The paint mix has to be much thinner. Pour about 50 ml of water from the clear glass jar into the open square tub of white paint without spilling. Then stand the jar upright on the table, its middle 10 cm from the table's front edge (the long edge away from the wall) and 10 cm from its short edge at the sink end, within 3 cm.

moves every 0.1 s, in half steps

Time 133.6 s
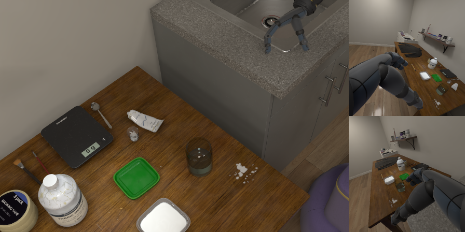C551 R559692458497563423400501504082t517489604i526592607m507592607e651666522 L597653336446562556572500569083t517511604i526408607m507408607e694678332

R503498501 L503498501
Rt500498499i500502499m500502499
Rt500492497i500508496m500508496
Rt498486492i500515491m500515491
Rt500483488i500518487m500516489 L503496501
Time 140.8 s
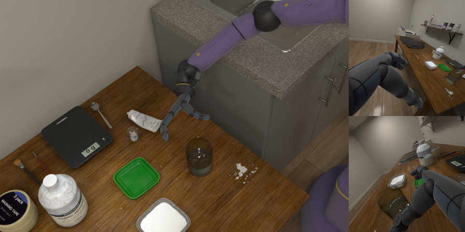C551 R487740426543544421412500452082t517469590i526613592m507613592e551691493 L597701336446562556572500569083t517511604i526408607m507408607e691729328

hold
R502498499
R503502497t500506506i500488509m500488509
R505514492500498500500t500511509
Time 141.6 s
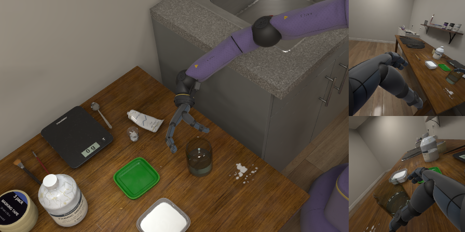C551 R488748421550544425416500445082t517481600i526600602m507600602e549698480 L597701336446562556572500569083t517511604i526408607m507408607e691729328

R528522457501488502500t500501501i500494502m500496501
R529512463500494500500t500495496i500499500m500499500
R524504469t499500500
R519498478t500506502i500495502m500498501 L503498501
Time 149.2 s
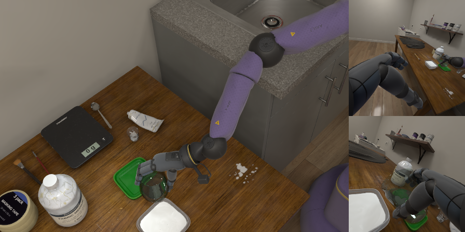C551 R462741383455586474411457513073t517498606i526586607m507586607e543682447 L597701336446562557572500569083t517511604i526408607m507408607e691729328

R504486500474500493500e496500517
R504490500486500497500
R504492499t499533499
hold
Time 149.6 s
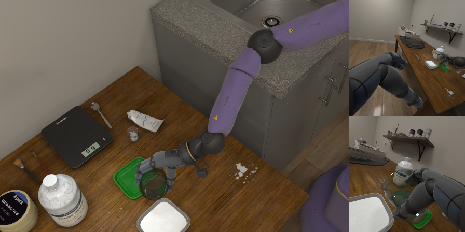C551 R462740383458584466409461517073t517498606i526586607m507586607e542682451 L597702336446562557572500569083t517511604i526408607m507408607e691729328

hold
hold
R503494503
hold
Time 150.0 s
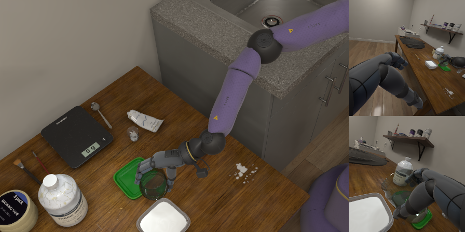C551 R462740383458584466409461517073t516498606i526586607m507586607e542682451 L597701336446562557572500569083t517511604i526408607m507408607e691729328

hold
hold
hold
R503490501493500498500
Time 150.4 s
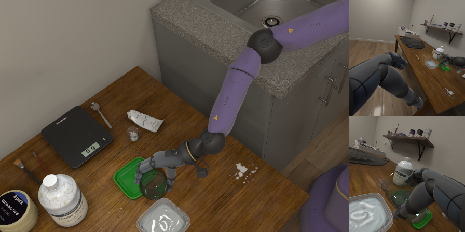C551 R462739383458584466409461517073t516498606i526586607m507586607e542682451 L597702336446562557572500569083t517511604i526408607m507408607e691729328

R503484503486498497500
R506478504479490495500
R508474505471484492500
R513472506470480490500
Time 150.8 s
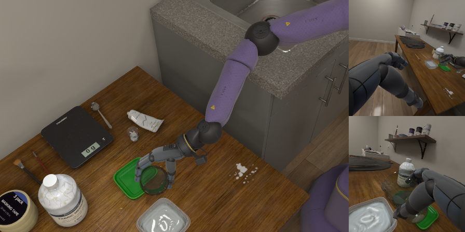C551 R463736383466578448406469516073t516498606i526586607m507586607e541681458 L597701336446562557572500569083t517511604i526408607m507408607e691729328

R517472504475476490500
R520476503477474492500
R525478503477472492500
R531482503480470488500
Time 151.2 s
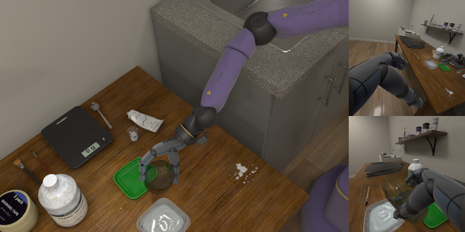C551 R468732383484570430402478501073t516498606i526586607m507586607e541681468 L597702336446562557572500569083t517511604i526408607m507408607e691729328

R534482504482470488500
R537484503482470488500
R542490503485470489500
R548494503487468488500
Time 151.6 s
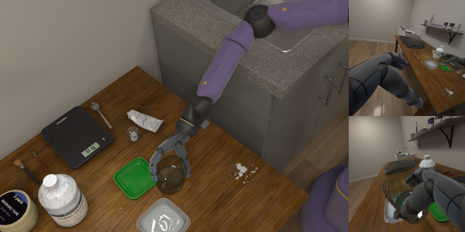C551 R477730383508561421403487480073t516498606i526586607m507586607e542680474 L597702336446562557572500569083t517511604i526408607m507408607e691729328

R552494501487468488500
R554496500489468487500t502533499i500470497
R560500500490466487500e501508504
R566502500491466488500e501512504
